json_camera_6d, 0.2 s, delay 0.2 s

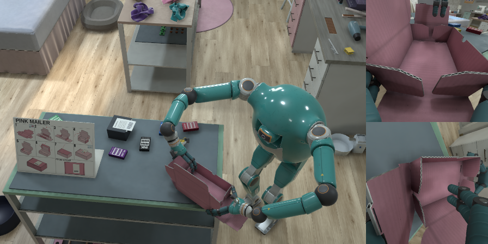R 22 229 1880, 42 82 38, 65 2 -76, 86, tips 0 -57 142, 12 46 147, -12 46 147. L 172 378 1815, -72 -16 68, 62 -59 52, 126, tips 0 96 130, 12 -90 136, -12 -85 139. Base. Camera 2467, 0 -68 -73
{"right": {"position": [0.022, 0.229, 1.880], "rotation": [0.633, -0.565, 0.529, 0.652, 0.021, -0.758], "gripper": 0.086, "thumb": [0.000, -0.057, 0.142], "index": [0.012, 0.046, 0.147], "middle": [-0.012, 0.046, 0.147]}, "left": {"position": [0.172, 0.378, 1.815], "rotation": [-0.316, -0.793, -0.521, 0.619, -0.589, 0.520], "gripper": 0.126, "thumb": [0.000, 0.096, 0.130], "index": [0.012, -0.090, 0.136], "middle": [-0.012, -0.085, 0.139]}, "base": [0.000, 0.000, 0.000]}

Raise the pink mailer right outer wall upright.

{"right": {"position": [0.029, 0.231, 1.873], "rotation": [0.633, -0.563, 0.531, 0.585, -0.102, -0.805], "gripper": 0.110, "thumb": [0.000, -0.072, 0.141], "index": [0.012, 0.054, 0.147], "middle": [-0.012, 0.054, 0.146]}, "left": {"position": [0.172, 0.378, 1.815], "rotation": [-0.317, -0.793, -0.520, 0.617, -0.589, 0.521], "gripper": 0.126, "thumb": [0.000, 0.095, 0.131], "index": [0.012, -0.089, 0.136], "middle": [-0.012, -0.084, 0.139]}, "base": [0.000, 0.000, 0.000]}
